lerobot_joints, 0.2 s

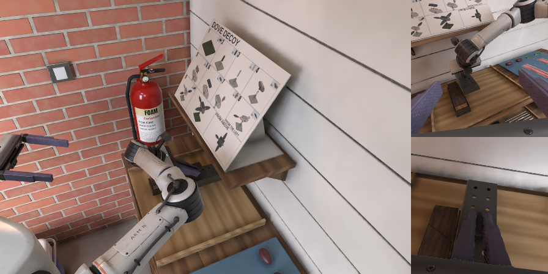R joints 95 23 -108 82 -131 92 111, 650 -255 120, 51 -57 -65, -74 -68 1, 12. L joints 16 36 6 136 -86 67 -23, 398 89 297, 37 -91 -17, -93 -37 -4, 128. Torso joints 361. Camera -29 -520 901, 72 24 -64, 33 -94 2
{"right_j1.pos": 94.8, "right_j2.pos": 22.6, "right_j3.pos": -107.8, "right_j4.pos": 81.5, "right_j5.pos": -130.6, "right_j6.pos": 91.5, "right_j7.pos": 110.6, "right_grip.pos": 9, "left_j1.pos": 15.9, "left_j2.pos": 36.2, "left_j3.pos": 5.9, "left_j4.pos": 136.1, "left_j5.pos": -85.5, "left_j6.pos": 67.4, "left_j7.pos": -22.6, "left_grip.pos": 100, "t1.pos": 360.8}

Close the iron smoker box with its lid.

{"right_j1.pos": 94.0, "right_j2.pos": 14.8, "right_j3.pos": -106.6, "right_j4.pos": 74.8, "right_j5.pos": -129.8, "right_j6.pos": 92.9, "right_j7.pos": 110.6, "right_grip.pos": 5, "left_j1.pos": 15.3, "left_j2.pos": 36.1, "left_j3.pos": 6.1, "left_j4.pos": 136.2, "left_j5.pos": -85.5, "left_j6.pos": 67.4, "left_j7.pos": -23.0, "left_grip.pos": 100, "t1.pos": 361.9}
